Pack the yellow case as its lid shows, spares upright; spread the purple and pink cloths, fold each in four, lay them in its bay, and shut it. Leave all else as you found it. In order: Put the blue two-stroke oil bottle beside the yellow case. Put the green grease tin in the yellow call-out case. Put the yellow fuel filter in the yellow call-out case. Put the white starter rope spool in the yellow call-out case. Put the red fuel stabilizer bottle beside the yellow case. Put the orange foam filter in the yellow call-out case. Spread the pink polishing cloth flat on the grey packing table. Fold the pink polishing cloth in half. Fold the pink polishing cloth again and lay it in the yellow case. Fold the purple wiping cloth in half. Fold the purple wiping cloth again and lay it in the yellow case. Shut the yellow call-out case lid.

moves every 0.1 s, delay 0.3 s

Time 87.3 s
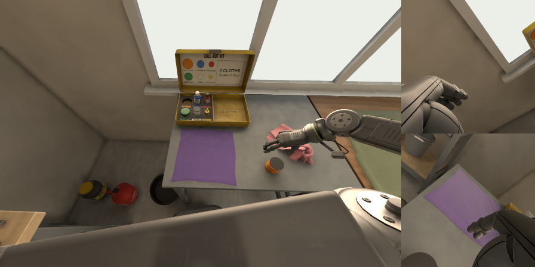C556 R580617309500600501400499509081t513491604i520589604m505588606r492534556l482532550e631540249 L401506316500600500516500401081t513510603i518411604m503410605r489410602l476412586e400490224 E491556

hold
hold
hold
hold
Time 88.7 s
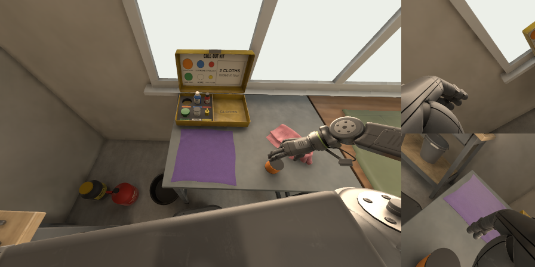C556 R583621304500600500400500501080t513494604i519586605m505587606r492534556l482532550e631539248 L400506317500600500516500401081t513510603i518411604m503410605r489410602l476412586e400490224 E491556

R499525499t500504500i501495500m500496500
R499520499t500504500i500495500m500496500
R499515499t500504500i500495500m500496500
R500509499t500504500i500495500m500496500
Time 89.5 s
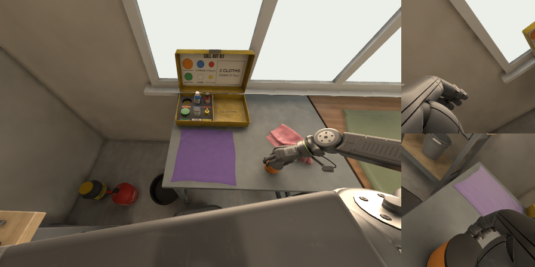C556 R583635304500600500400500501057t513505605i520573605m505577606r492534556l482532550e631545255 L400506316500600500516500401081t513510603i518411604m503410605r489410602l476412586e400490224 E491556

Rm500495500
Rt500501500i500499500m500499499
Rt500507500i500497500m500498499r500500499
Rt500509500i500496500m500498499r500500497l500500498
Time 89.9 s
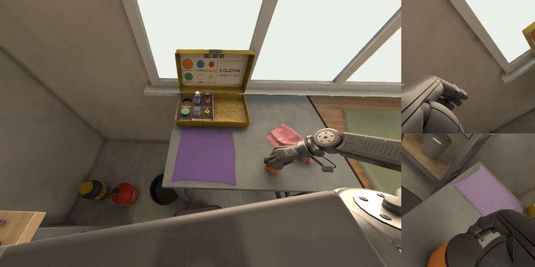C556 R583635304500600500400500502055t513504605i519572605m505571606r492534556l482532550e631545255 L400506317500600500516500401081t513510603i518411604m503410605r489410602l476412586e400490224 E491556

Ri500496500m500496500
R499492499t500508500m500495500r500500497l501500498
R499481499i500495500l501500498
R500466499r500500498
R500452499i500496500r500500498l500500498
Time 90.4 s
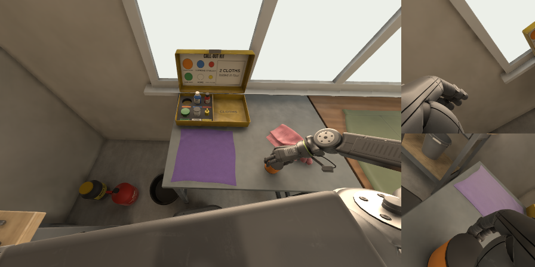C556 R583635304500600500400500502052t513506605i519571605m505571605r492534553l482532548e631545255 L401506316500600500516500401081t513510603i518411604m503410605r489410602l476412586e400490224 E491556

R500445499
R500444499
R500452499r500501499l500501499
R500462499
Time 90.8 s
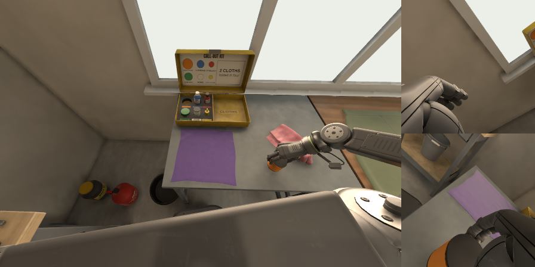C556 R583626304500600500400500502050t513507605i520570606m505570605r492533551l483533546e631541251 L401506316500600500516500401081t513510603i518411604m503410605r489410602l476412586e400490224 E491556

R500475499
R500487499t501508499m500496499r499501499l500501499
hold
hold
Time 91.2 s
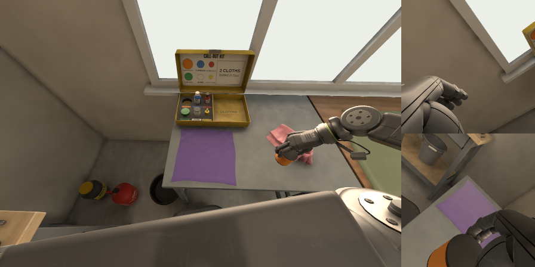C556 R583609304500600500400500502050t513507605i520569606m505569605r492534549l482533545e631536244 L400506317500600500516500401081t513510603i518411604m503410605r489410602l476412586e400490224 E491556

Ri500496500
hold
B500500501
B500500509
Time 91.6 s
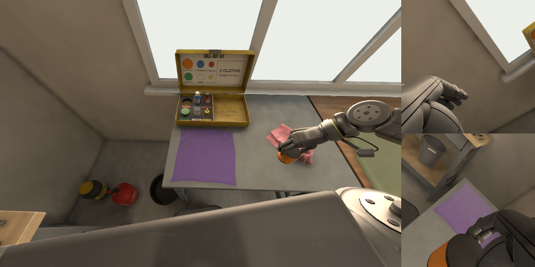C556 R583606304500600500400500502048t513508604i520569606m505569605r491535549l482534544e630535243 L400506317500600500516500401081t513510603i518411604m503410605r489410602l476412586e400490224 E491556

B500500525
B500500543
B500500557
B500499565
B500499567
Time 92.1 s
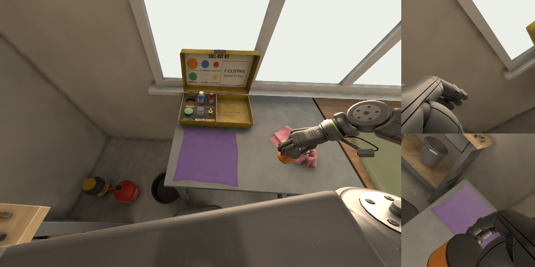C556 R583606304500600500400500502048t513508604i520569606m505569605r491535549l482534544e630535240 L400506317500600500516500401081t513510603i518411604m503410605r489410602l476412586e400490226 E491556

B500500564
B500500556
B500500543
B500500526
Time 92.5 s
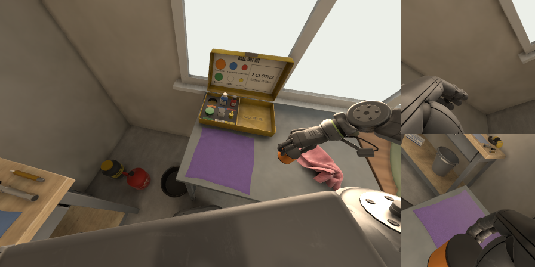C556 R583606304500600500400500502047t513509604i520569606m505569605r491535549l482534544e631535240 L400506317500600500516500401081t513510603i518411604m503410605r489410602l476412586e400490227 E491556

hold
hold
hold
hold
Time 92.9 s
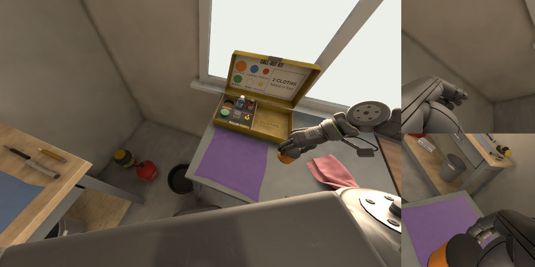C556 R583606304500600500400500502047t513509604i520569606m505569605r491535549l482534544e631535243 L400506317500600500516500401081t513510603i518411604m503410605r489410602l476412586e400490224 E491556

hold
R494499512500505500500
R489499526500510500500
R483499543500515500500
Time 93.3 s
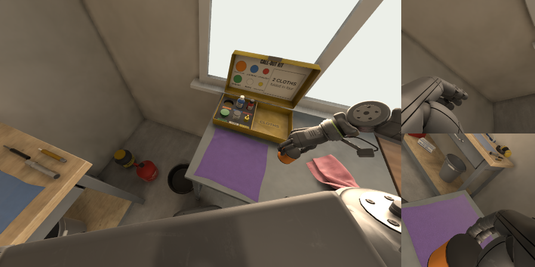C556 R583606304500600500400500502047t513509604i520569606m505569605r491535549l482534544e630535243 L400506317500600500516500401081t513510603i518411604m503410605r489410602l476412586e400490224 E491556

R480500554501519500500
R477500561501521500500
R476499563501523500500
R475498563501523500500
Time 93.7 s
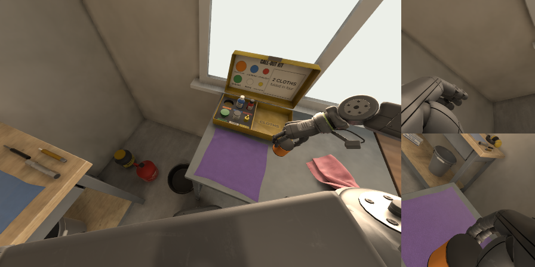C556 R579606314500600499401500513047t513509604i520569606m505569605r491535549l482534544e631538248 L400506317500600500516500401081t513510603i518411604m503410605r489410602l476412586e400490224 E491556

R475498563501523500500
R475499563501523500500
R476499563501523500500
R476499563502523500500e476522548
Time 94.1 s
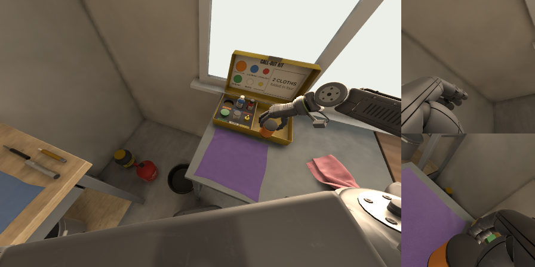C556 R571606335500600499408501539047t513509604i520569606m505568605r491535549l482534544e629548264 L401506316500600500516500401081t513510603i518411604m503410605r489410602l476412586e400490224 E491556

R476498564502523500500e472518548
R475498563502523500500t500508500i499494499m500495500
R475498563501523500500
R475499563501523500500
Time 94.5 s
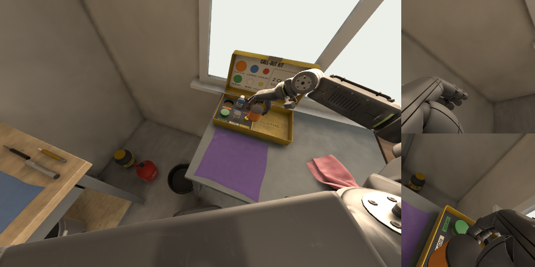C556 R562606357500600499421501562047t513509604i520569606m505568605r491535549l482534544e623557280 L401506316500600500516500401081t513510603i518411604m503410605r489410602l476412586e400490224 E491556

R476499563501523499500
R476503561501522499500
R478508557502521499500
R481520548502518499500
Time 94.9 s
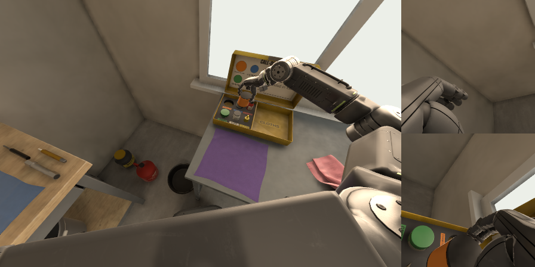C556 R554606379499600499440501580046t513508604i519567605m505567605r491535549l482534544e611563297 L401506316500600500516500401081t513510603i518411604m503410605r489410602l476412586e400490224 E491556

R486530537502514499500
R491538523501509499500e467512514
R496541512501505500500e478513506
R499537504
